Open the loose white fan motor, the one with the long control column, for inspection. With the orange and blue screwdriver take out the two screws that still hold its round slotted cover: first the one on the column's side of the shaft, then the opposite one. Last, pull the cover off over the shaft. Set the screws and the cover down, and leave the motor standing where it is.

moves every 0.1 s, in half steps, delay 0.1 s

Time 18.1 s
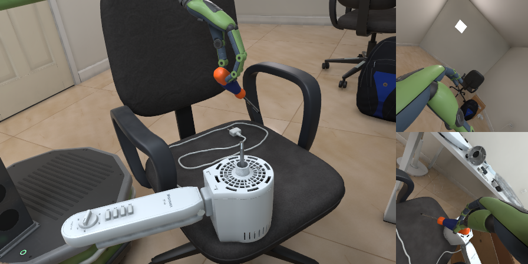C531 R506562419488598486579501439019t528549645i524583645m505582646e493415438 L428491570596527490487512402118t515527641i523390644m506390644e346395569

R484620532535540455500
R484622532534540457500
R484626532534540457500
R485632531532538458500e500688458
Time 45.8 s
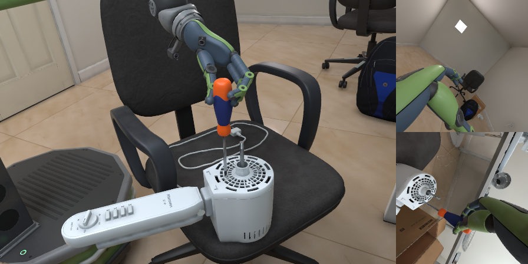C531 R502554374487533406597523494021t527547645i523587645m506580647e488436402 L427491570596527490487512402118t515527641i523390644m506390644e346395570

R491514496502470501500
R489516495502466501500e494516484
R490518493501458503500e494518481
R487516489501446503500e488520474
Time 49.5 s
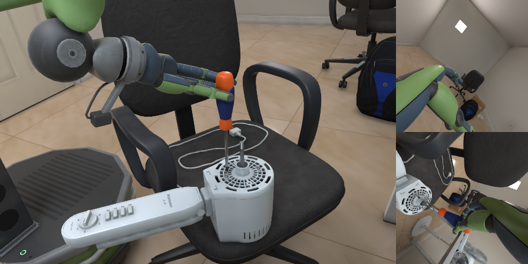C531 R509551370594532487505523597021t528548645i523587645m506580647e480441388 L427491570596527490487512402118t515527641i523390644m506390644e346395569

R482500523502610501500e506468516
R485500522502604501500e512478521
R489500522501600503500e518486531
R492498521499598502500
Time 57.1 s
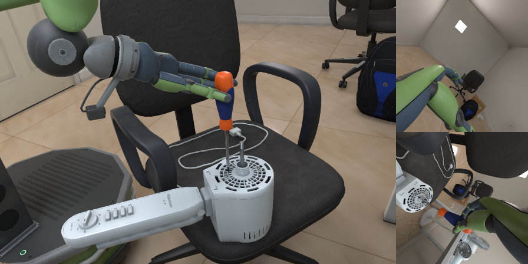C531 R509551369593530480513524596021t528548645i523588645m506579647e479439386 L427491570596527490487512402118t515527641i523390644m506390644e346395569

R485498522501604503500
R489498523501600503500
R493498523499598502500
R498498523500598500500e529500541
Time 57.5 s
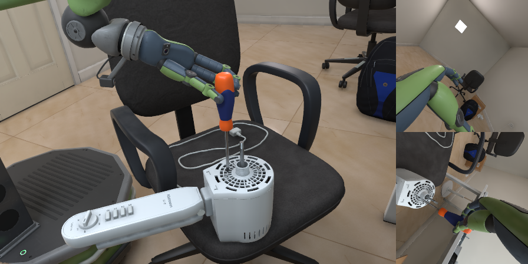C531 R505551370566530431565524572021t528548645i523587645m506579647e480435389 L428491570596527490487512402118t515527641i523390644m506390644e346395570

R501498521500598500500e526500537
R506500521501598498500e526504537
R508504520501594498500e525512535
R505508518501572498500e518518522
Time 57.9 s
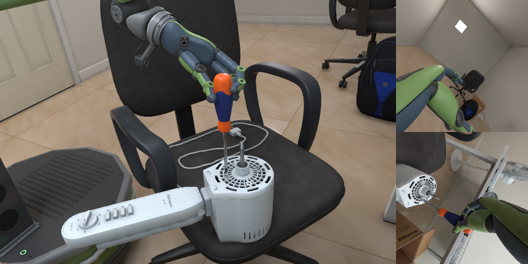C531 R502552372515531406594524523021t528548645i523587645m506579647e484435395 L428491570596527490487512402118t515527641i523390644m506390644e346395569

R502508510e513518515
R500508504e506514505
R499508502
hold
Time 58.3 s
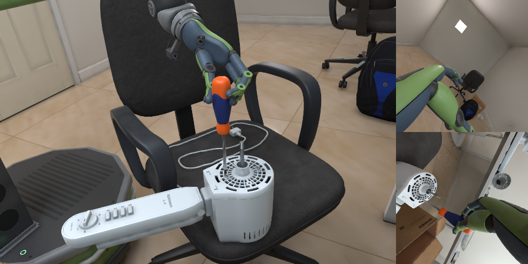C531 R501553374486531406597524493021t528548645i523587645m506579647e487437398 L428491570596527490487512402118t515527641i523390644m506390644e346395570

hold
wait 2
R498496499
R498492499
R497492496
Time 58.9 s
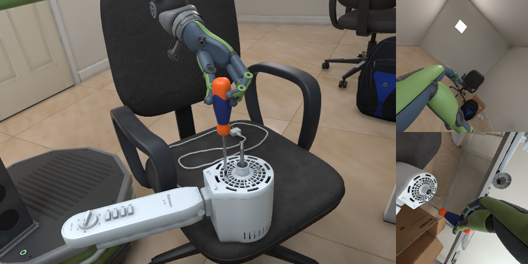C531 R501554375485531406597523492021t528548645i523587645m506579647e487438398 L427491570596527490487512402118t515527641i523390644m506390644e346395570

R498494495
R498500495
R499504497
R498506499
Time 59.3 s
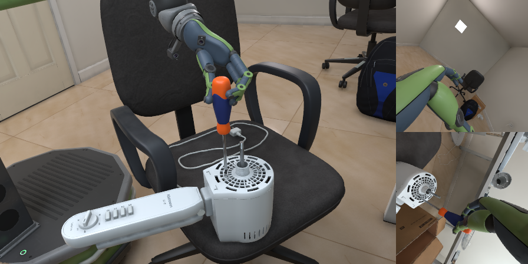C531 R501553374485531406597524493021t528548645i523587645m506579647e487437398 L428491570596527490487512402118t515527641i523390644m506390644e346395570

R496506500500496500500
R494506499502490501500
R492508498502482501500
R490512497502476501500
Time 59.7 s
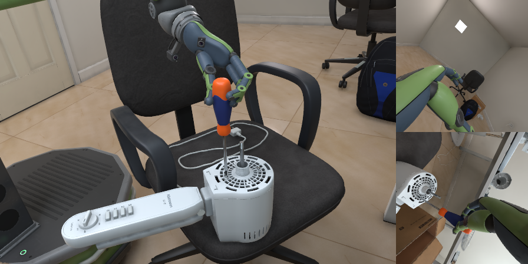C531 R501554374487531406597523494021t528548645i523587645m506579647e487438398 L427491570596527490487512402118t515527641i523390644m506390644e346395570

R491514496502470501500e494514486
R489516495502464501500e494516486
R488518492501458503500e490516480
R486518489501446503500e490514480
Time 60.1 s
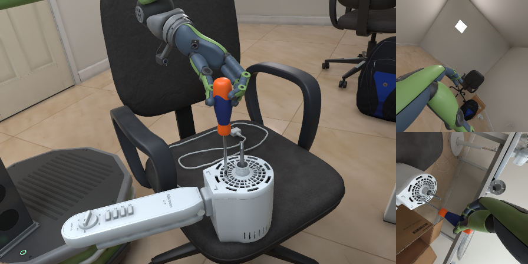C531 R502554374499531405597522506021t526548645i522587645m506580647e486438397 L427492570596527490487512402118t515527641i523390644m506390644e346395570

R486516484500434504500e485512472
R486516482502424505500e480510468
R489514481501418507500
R491514482501416507500
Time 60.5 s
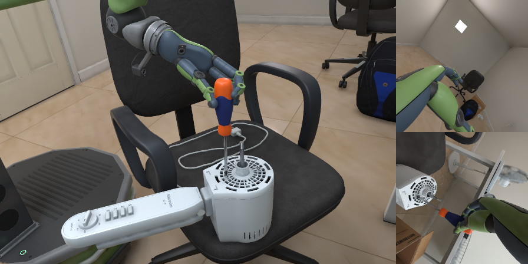C531 R503555371531530410590521538021t525548645i521588645m505580647e484439393 L427491570596527490487512402118t515527641i523390644m506390644e346395570

R492514480499416506500
R494514481499416506500
R496514480499414506500
R500514482497414505500
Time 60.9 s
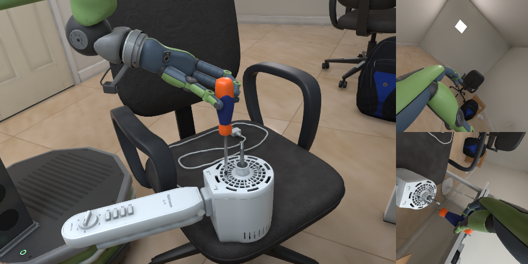C531 R505555369567530432565521573021t525548645i521588645m505580647e481440389 L427491570596527490487512402118t515527641i523390644m506390644e346395570

R501514480496414507500e489524481
R503514481496414507500
R504514482495414506500
R507516486496414505500
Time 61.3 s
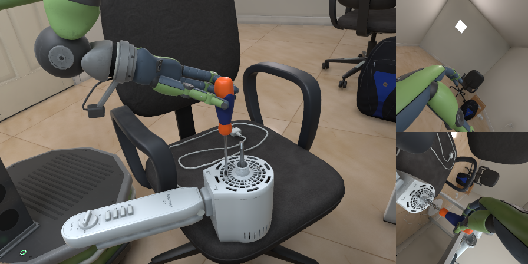C531 R507555369590530468527521594020t526548645i521588645m505579647e479443386 L427491570596527490487512402118t515527641i523390644m506390644e346395570

R511516487496414505500
R513516491496416505500
R513512491494420504500i502483499
R510512494495440502500
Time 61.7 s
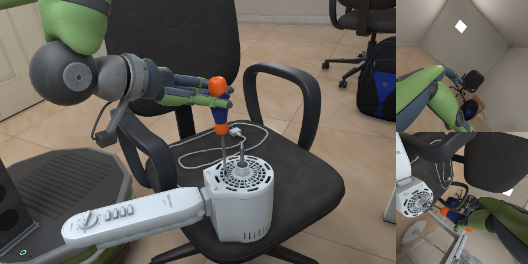C531 R510555369595530511483521596012t527554644i520588645m506574646e479449384 L427491570596527490487512402118t515527641i523390644m506390644e346395570

hold
hold
hold
hold
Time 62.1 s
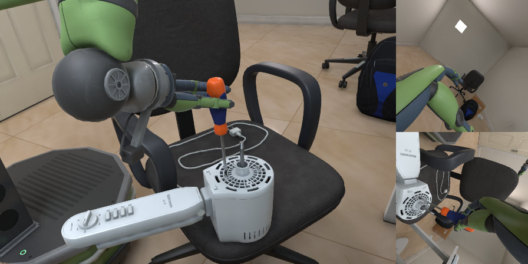C531 R511555369589531534459521589012t527555644i519589646m505575646e479454384 L427491570596527490487512402118t515527641i523390644m506390644e346395570

hold
R498506504495502497500
R497502505495506497500
R496496507496512498500
R495492506496514500500
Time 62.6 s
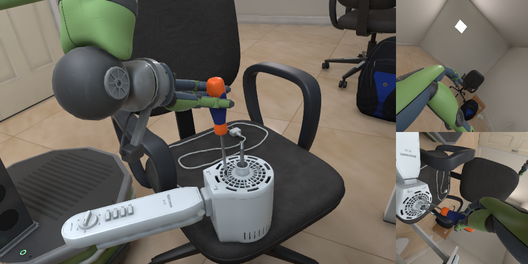C531 R511555369589531532460522589012t527555644i520589646m505575646e479453384 L427491570596527490487512402118t515527641i523390644m506390644e346395570

R495484506
R496478505498510499500
R491478505498530499500
R486486506498560499500
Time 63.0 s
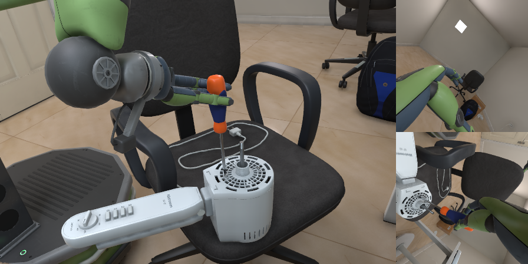C531 R511553370591532526466523591012t529556644i521590646m506576646e480449385 L428491569596527490487512402118t515527641i523390644m506390644e346395570

R481490511500590500500
R479496516500608500500
R477498520502614501500
R478500523501614503500e500458513
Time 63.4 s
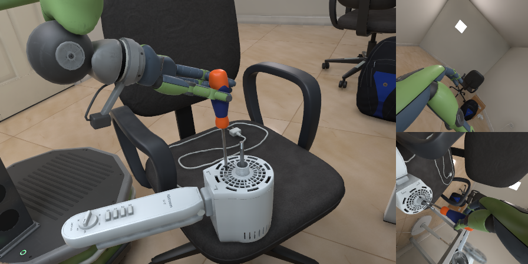C531 R509551369594531488505524597012t529556644i521590646m506576646e479441386 L427491570596527490487512402118t515527641i523390644m506390644e346395570

R482498523501610503500e505470518
R485498522501606503500e511478523
R489498522500602500500e521488530
R491498522500600500500
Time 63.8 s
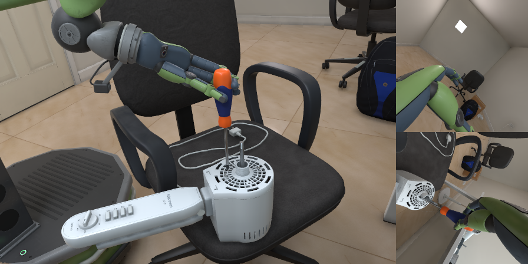C531 R506552370570532436560523577012t529556644i521590646m506576646e480435389 L427491570596527490487512402118t515527641i523390644m506390644e346395569

R496498522500598500500
R500498522500598500500e528498543
R505500522500596500500e525502539
R506504519500594500500
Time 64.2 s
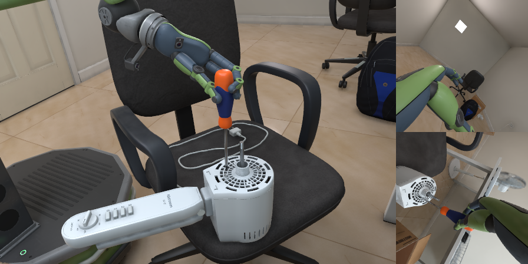C531 R503552371527532409591524535012t529556644i521590646m506576646e484434395 L428491570596527490487512402118t515527641i523390644m506390644e346395570

R506508516501570498500
R504508511501542498500
R500508504
R499508502
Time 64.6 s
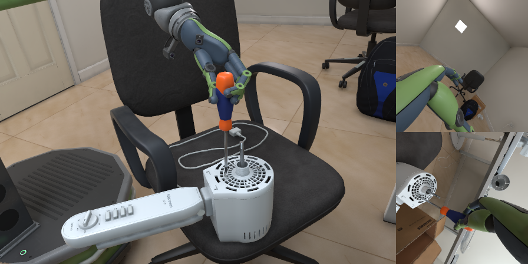C531 R501553374487532406597524495012t529556644i521590646m506576646e487435400 L428491570596527490487512402118t515527641i523390644m506390644e346395569

hold
hold
hold
hold
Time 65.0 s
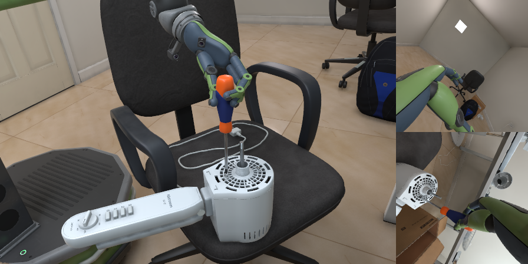C531 R501554374485532406597524493012t529556644i521590646m506576646e488437400 L428491570596527490487512402118t515527641i523390644m506390644e346395570

R496470503
R497440510503502499500e487442505
R500410527506506496500e479408512
R504402546514512494500e472392517
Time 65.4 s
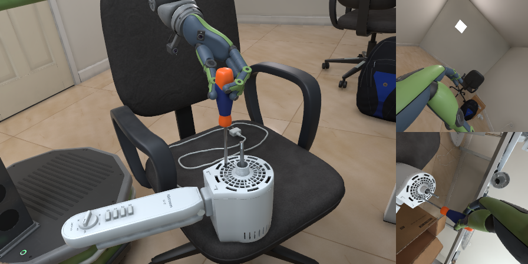C531 R501551375485532406597524493012t529556644i521590646m506576646e487434401 L428491570596527490487512402118t515527641i523390644m506390644e346395570

R511428574527520486500e476406522
R516462595537528483500e483432521
R519496607546534478500e491464513
R519516612551538478500e496484507
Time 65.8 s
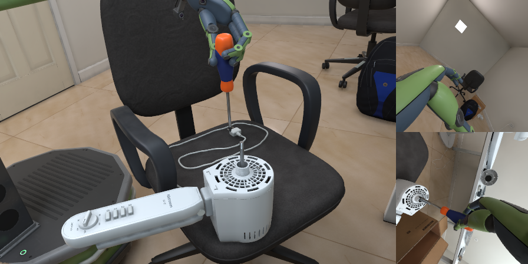C531 R502540385479544413597520487012t529556644i521590646m506576646e483419404 L427491570596527490487512402118t515527641i523390644m506390644e346395569

R517528611552538476500
R517536606550538475500
R513548596549538473500e505528485
R510560585546536469500e506546474
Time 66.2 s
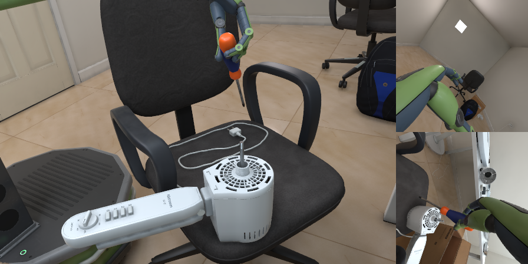C531 R505546406470571436594513469012t529556644i521590646m506576646e483417405 L428491570596527490487512402118t515527641i523390644m506390644e346395569

R503576571546536465500e507568463
R500588560543536461500e507586459
R497600547540536459500e507604454
R494610539538536458500e503620453
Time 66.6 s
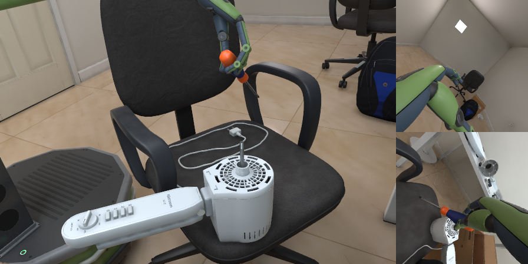C531 R507559419475589462588505453012t529556644i521590646m506576646e484426400 L428491570596527490487512402118t515527641i523390644m506390644e346395570

R491616536537536456500e497636452
R490618535537536456500e490642453
R488620534537536456500e481650457
R488620534537536456500e471656459
